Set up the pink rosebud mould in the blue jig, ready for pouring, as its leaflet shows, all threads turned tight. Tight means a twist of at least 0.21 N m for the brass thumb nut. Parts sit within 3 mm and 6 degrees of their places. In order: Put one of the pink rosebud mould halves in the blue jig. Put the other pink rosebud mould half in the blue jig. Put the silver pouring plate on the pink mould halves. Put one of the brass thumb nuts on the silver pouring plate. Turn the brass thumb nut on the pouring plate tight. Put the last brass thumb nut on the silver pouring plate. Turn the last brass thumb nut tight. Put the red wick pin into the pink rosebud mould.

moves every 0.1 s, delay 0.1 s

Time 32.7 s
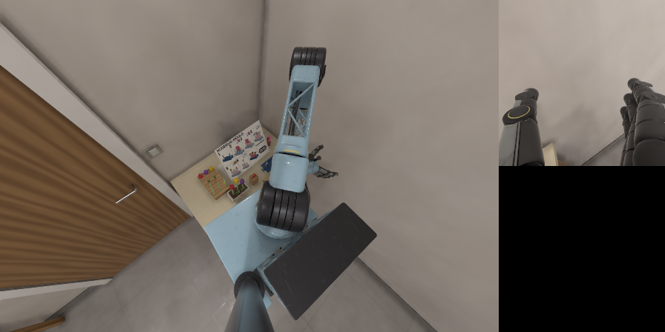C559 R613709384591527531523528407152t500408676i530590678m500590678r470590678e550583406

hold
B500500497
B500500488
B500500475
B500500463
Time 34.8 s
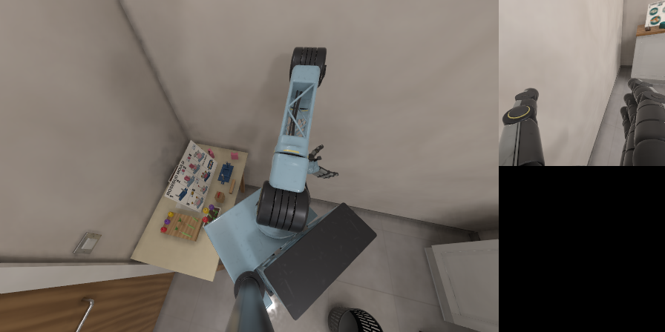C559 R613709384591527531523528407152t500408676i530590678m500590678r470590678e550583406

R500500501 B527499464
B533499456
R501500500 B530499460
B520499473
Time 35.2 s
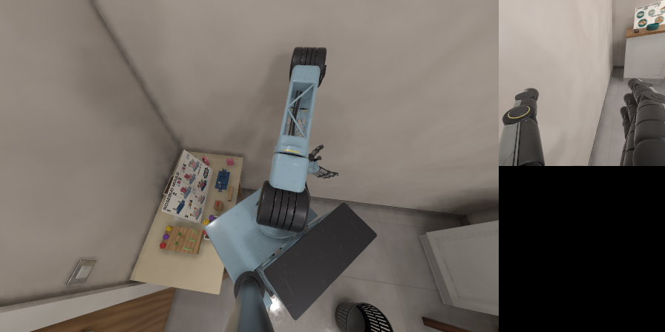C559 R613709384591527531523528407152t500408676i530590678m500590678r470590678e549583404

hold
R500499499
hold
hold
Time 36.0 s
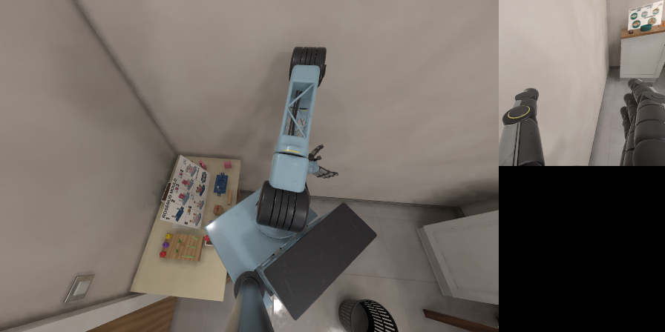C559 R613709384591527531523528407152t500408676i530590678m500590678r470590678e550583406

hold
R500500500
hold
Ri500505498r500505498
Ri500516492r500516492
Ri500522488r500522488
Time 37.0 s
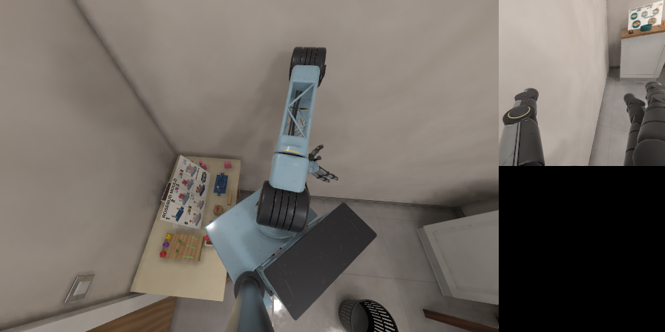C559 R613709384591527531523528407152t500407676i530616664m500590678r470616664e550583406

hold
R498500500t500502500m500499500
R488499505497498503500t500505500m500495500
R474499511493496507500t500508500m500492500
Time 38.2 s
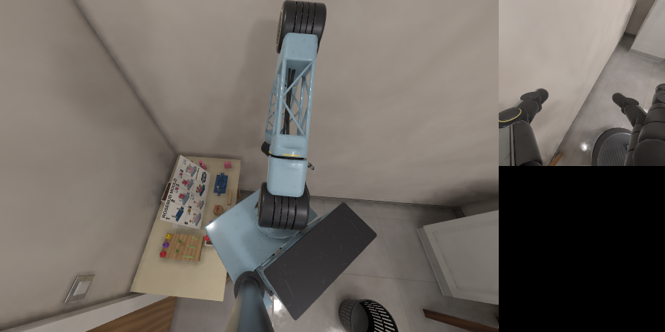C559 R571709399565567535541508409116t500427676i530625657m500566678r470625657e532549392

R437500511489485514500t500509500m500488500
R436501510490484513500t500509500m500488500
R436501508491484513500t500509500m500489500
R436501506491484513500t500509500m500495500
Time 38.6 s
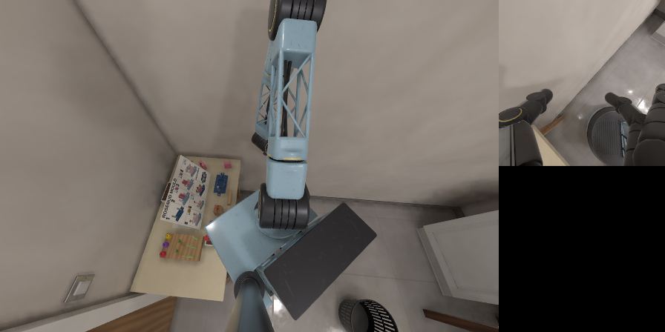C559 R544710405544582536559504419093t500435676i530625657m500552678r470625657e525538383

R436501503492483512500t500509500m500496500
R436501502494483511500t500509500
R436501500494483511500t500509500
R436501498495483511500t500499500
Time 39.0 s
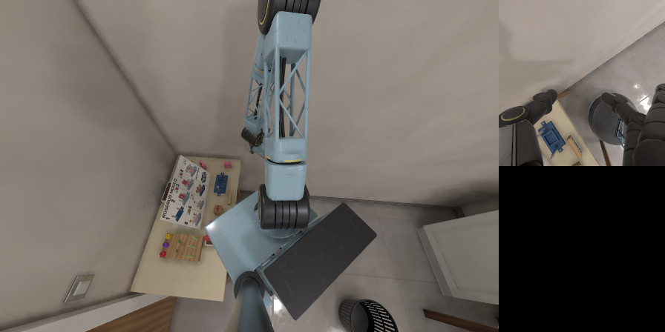C559 R517711407522591534575506435077t500445676i530625657m500545678r470625657e519534379

R436501496496483510500t500504500i500498501m500490499r500498501
R436502494496484509500t500501500i500500499m500499500r500500499
R436502492497484509500t500505500i500501499r500501499
R438502491498484509500t500505500
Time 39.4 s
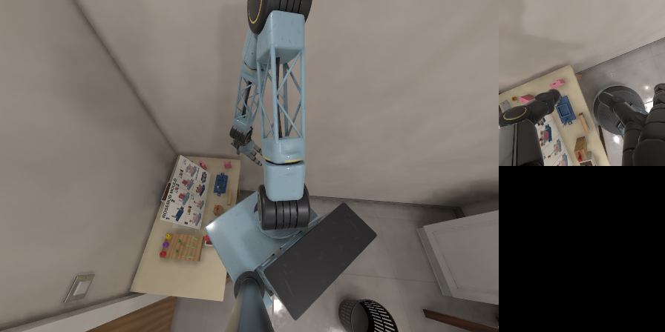C559 R489711405502595531588513454068t500449676i530623658m500540677r470623658e513533378

R448501492499486507500
R461501493499490505500
R478501495499494504500
R491500498
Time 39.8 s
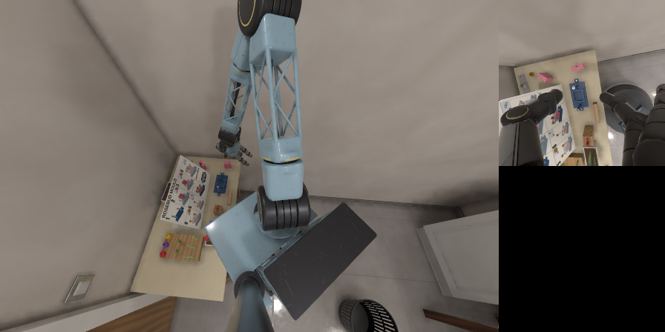C559 R467712402489595528594520471067t500453676i530625656m500543678r470625656e509536380

hold
hold
hold
hold
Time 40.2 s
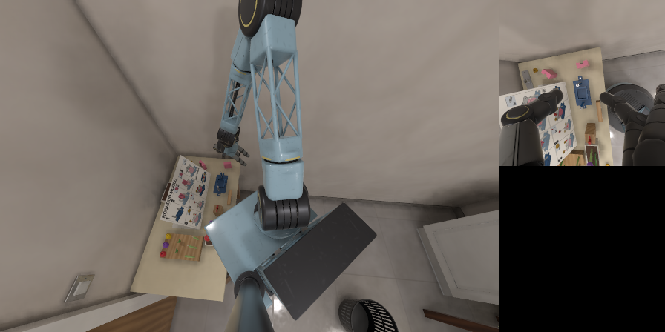C559 R465712401486595527594522473067t500453676i530625656m500543678r470625657e510536381

R499510504502497498500
R496522509503494496500
R491538514505491495500
R490549518506490493500
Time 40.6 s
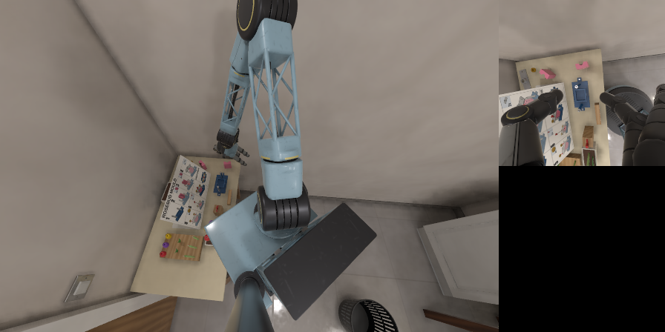C559 R464716403487595529595520477067t500453676i530625656m500543678r470625656e507541385

R490556519506489492500
R489558519507488492500
R489558519507488492500
R491556519506490492500
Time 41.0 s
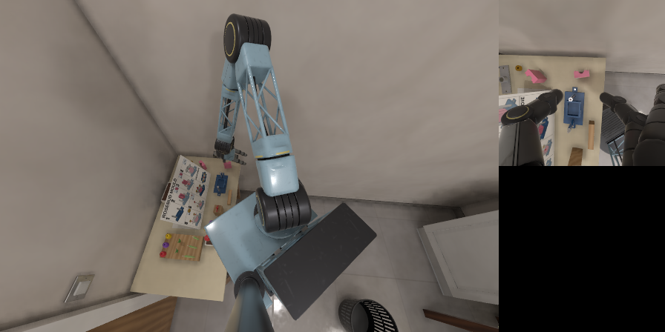C559 R460738411492594535599510494067t500453676i530625657m500543678r470625657e495563397

R493551516505492494500
R494545513504494496500
R497534509502497497500
R499523506501499499500
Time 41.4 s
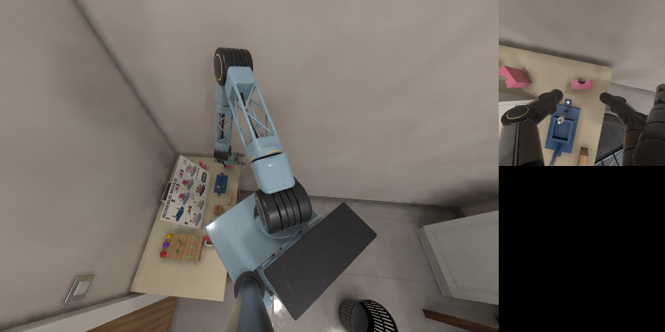C559 R457760418496592540600501508067t500453676i530625657m500543678r470625657e483585404

R499512502
hold
R500500500
hold
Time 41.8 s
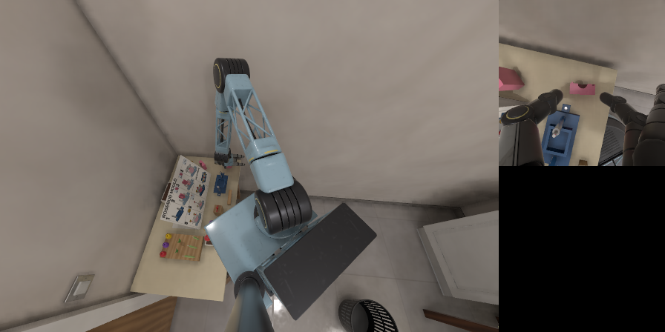C559 R456767420496591540600500509067t500453676i530625657m500543678r470625657e481591405

hold
R501504501
R501507502500499500500
R501511502
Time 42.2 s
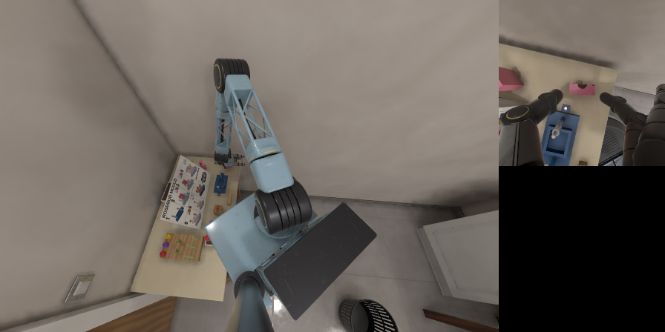C559 R457768420496591540600500509067t500453676i530625657m500543678r470625657e482592405

R500513503
R500514503
R500513503
R500510502
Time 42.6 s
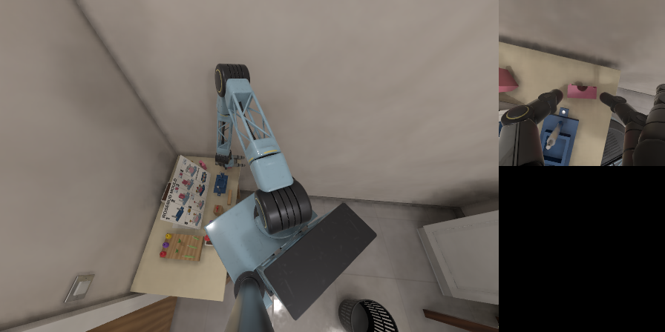C559 R457773421496591540600500509067t500453676i530625657m500543678r470625657e482597406

R500507502
hold
hold
hold
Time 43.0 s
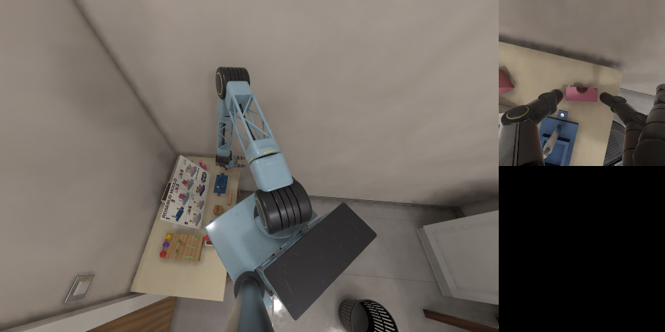C559 R457776422496591540600500509067t500453676i530625657m500543678r470625657e482600407

Rt500504500m500497501
Rt500505500m500495501
Rt500505500m500495500
Rt500505500m500495500
Rt500505500m500494500
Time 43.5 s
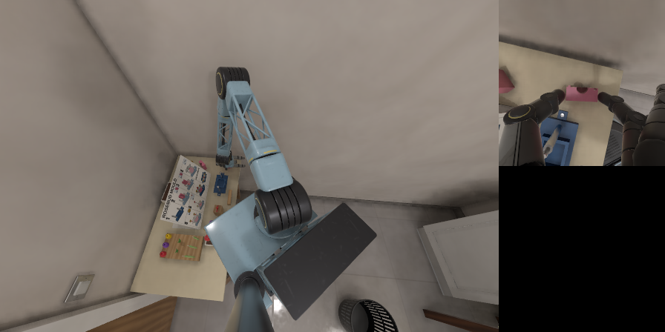C559 R457776422496591540600500509059t500457676i530625657m500539678r470625657e482600407

Rt500505500
Rt500506500m500499500
Rt500504499i500499501m500494498r500499501
Rt500509498i500493506m500485496r500493506
Rt500513496m500476493
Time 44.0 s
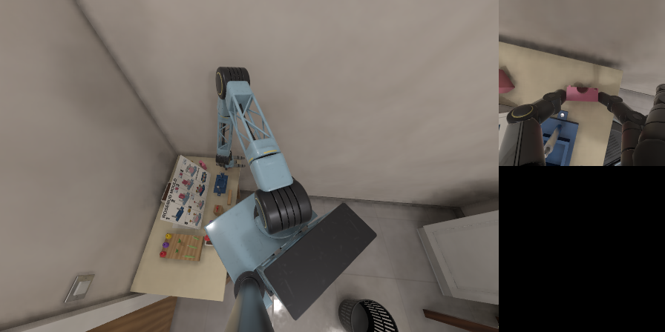C559 R457776422496591540600500509052t500461676i530625657m500537678r470625657e482600407

R501496500t500514496i500493506m500476493r500493506
R501488499500499499500t500515496i500492506m500476493r500492506
R505478497500496499500i500492506r500492506
R510470493498492499500i500492506r500492506
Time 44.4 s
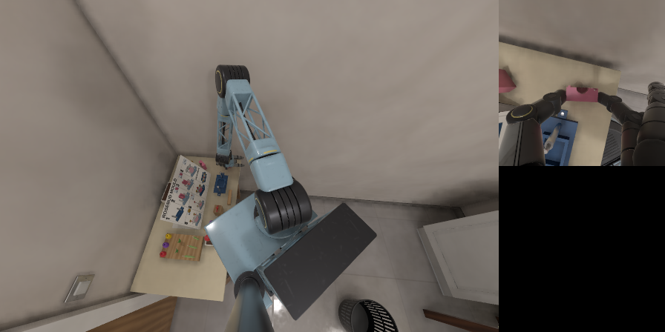C559 R457773422496591540599500511050t500462676i530615665m500536678r470615665e482598407

R521469488497486498500i500492505r500492505
R532475482496478498500i500492505r500492505
R537485476495472498500i500493504r500493504
R538493473495469499500i500493504r500493504
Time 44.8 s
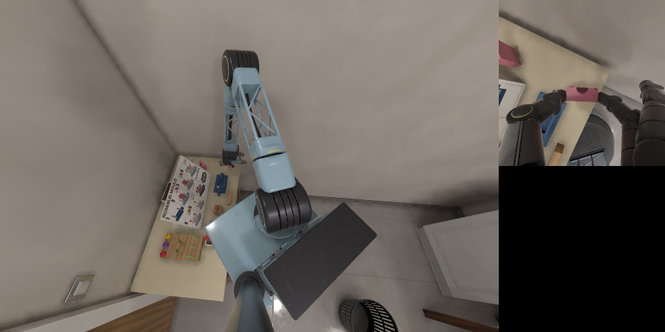C559 R467761416489593535594498535050t500462676i530606671m500536678r470606671e490585406

R529498472496467500500
R515500472497467501500i500495502r500495502
R497500471498467502500
R480500471499467503500i500497501r500497501
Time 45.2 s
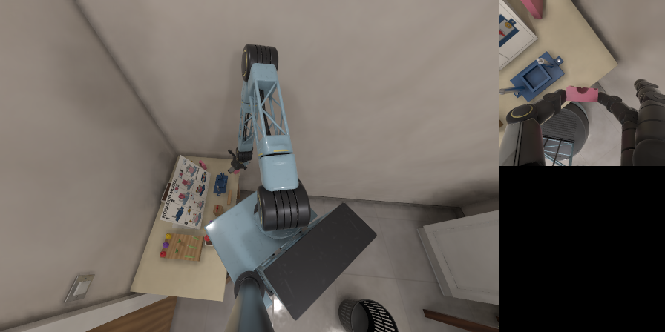C559 R476760403477595522567499574050t500462676i530599675m500536678r470599675e507583408

R468501471500468503500i500496502r500496502
R460503473501469504500
R459507476501473505500
R464512480501479505500
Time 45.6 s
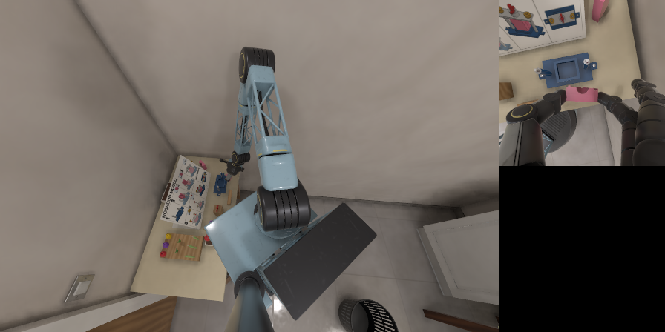C559 R462761392465593509527500596050t500462676i530595676m500536678r470595676e505585409

R472515486501485504500
R483515493501492502500
R492511498500497501500
hold
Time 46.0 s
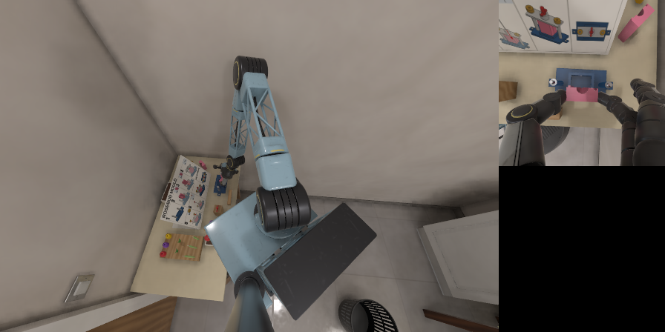C559 R452767387460592504508500600050t500462676i530594677m500536678r470594677e499593410

R500501500
hold
hold
hold
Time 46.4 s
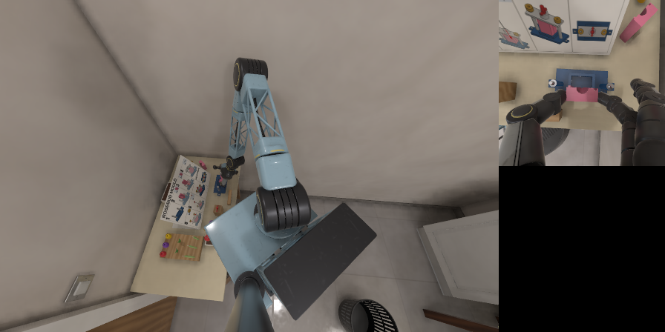C559 R451768386460592503508500600050t500462676i530594677m500536678r470594677e499595411

hold
hold
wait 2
R499500500
R498502500
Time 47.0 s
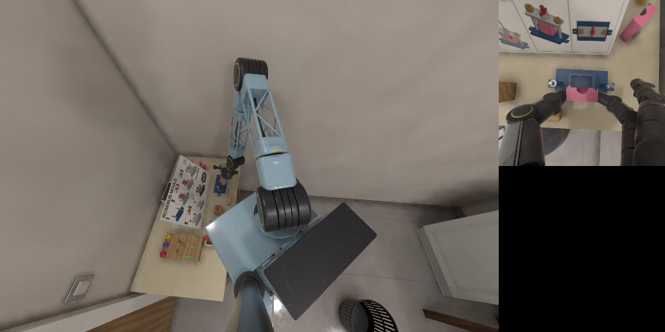C559 R451768386460592503508500600050t500462676i530594677m500536678r470594677e499595411

R497503499501500500500
R496503499
R497503499
R499504500500501500500
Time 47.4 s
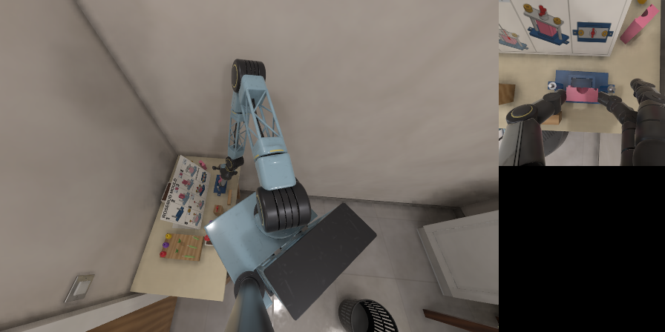C559 R450769386460592504508499600050t500462676i530594677m500536678r470594677e497596410

R501504500
R500503500
R500503500
R501503500
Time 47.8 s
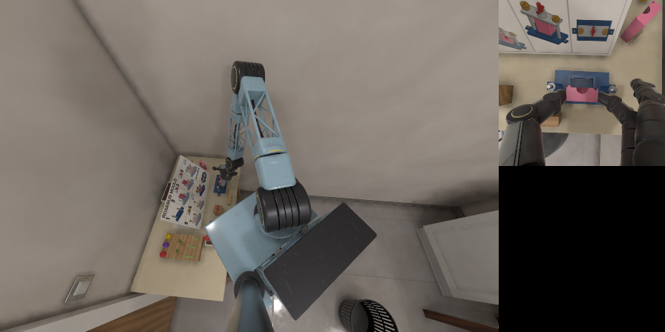C559 R450771386460592504509499600050t500462676i530594677m500536678r470594677e497597411

R502503500
R502502500
R501502500
R501503500e498504500
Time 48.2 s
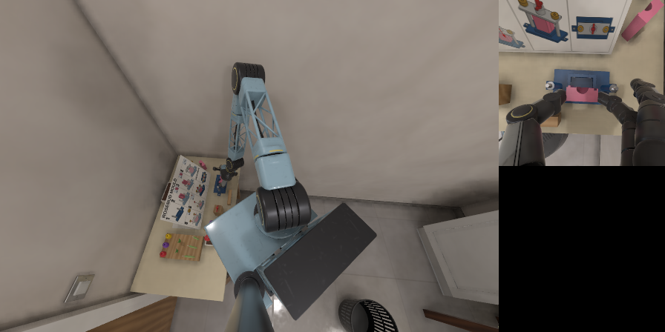C559 R450772386460592504509499600050t500462676i530594677m500535678r470594677e497599411

R500504500e498505500
R500505500e500505501
Re499504500
R501499500
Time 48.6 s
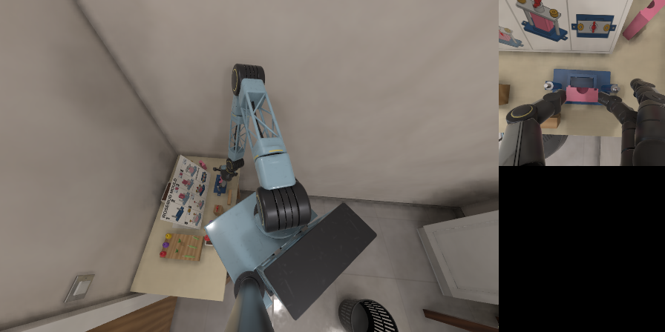C559 R450774386460591504509499600050t500462675i530594677m500536678r470594677e497600411

hold
hold
R500500500
hold
hold
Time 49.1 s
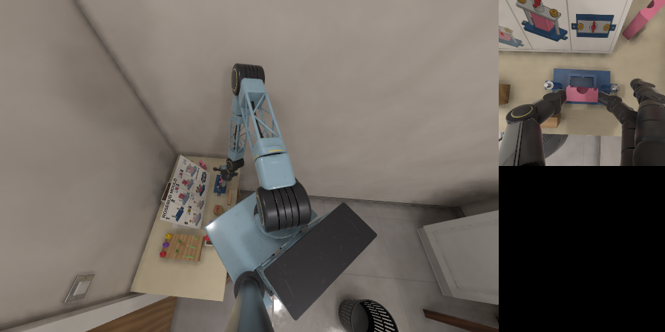C559 R450773386460592504509499600050t500462676i530594677m500535678r470594677e497600411

R500500500500500501500t500510498m500483496
R500500500500500502500t500503499m500495499
R501500500500500502500t500499500m500501500
R501500500500500502500
R500499500t500499500
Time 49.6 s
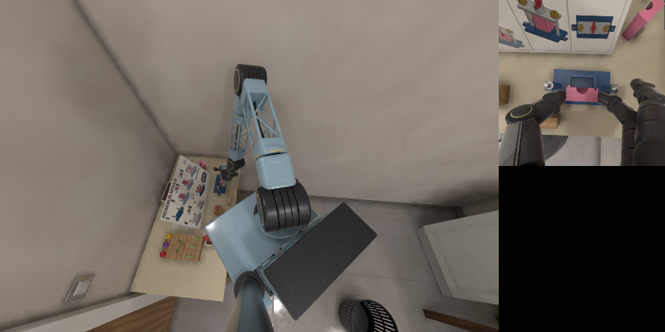C559 R450773386458591504509500600052t500461676i530594677m500537678r470594677e499601412

R500499500500500501500m500501500
R500497500500500499500t500497500m500503500
R501494500500500497500t500496500m500504500
R502487500m500503500
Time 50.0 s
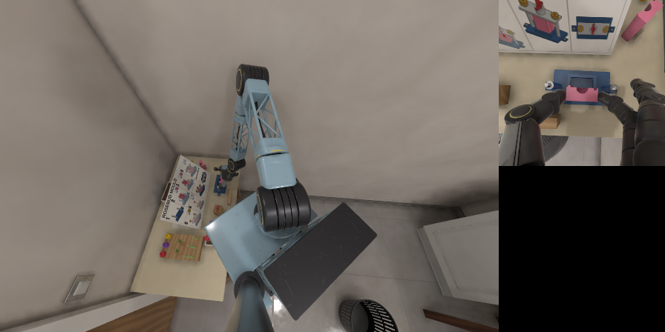C559 R450773386457590504509500600056t500460676i530594677m500538678r470594677e500601412

R504483499t500498500i500507497r500507497
R505482500i500517491r500517491
R503486499i500523486r500523486
R501492500i500520486r500520487
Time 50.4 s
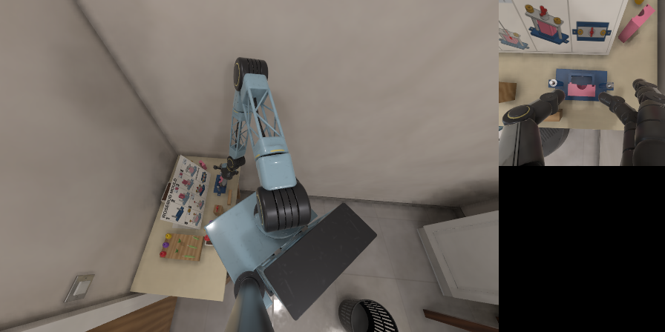C559 R452767386459591504509499600061t500457676i530601674m500541678r470601674e499593410

Rr500512491
Ri500508493r500508493
Ri500505496r500505496
R499499500500501499500t500498500i500504497m500502500
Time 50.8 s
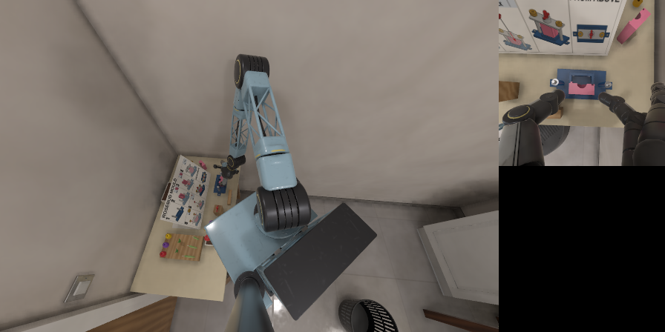C559 R452765386459591504509499600061t500457676i530621660m500541678r470619662e500591410

R495493503498506498500t500497500m500503500
R491486508496513496500r500502498
R485481514494521494500
R480479517492527492500
